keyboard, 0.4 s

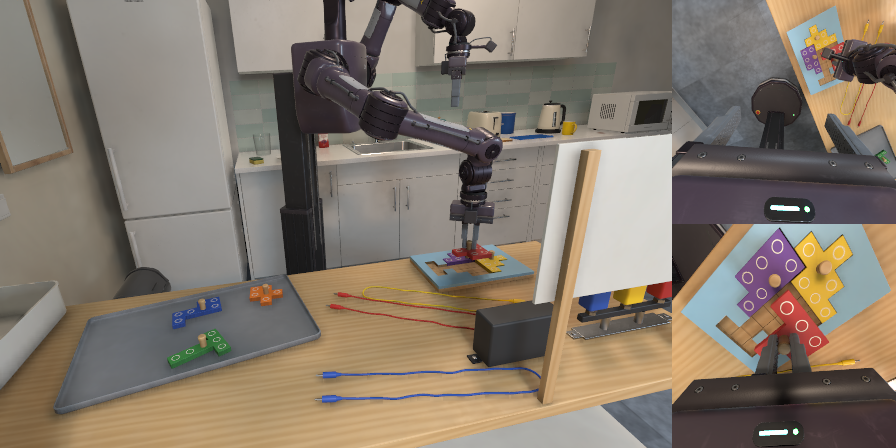R 356 436 969, 0 100 0, 92 0 -39, 15. L 355 60 1171, 0 100 0, -31 0 -95, 110. Base. Camera 538, -2 35 94, 100 5 0

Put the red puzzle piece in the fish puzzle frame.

R> d7 f12 w2 x14 L> a1
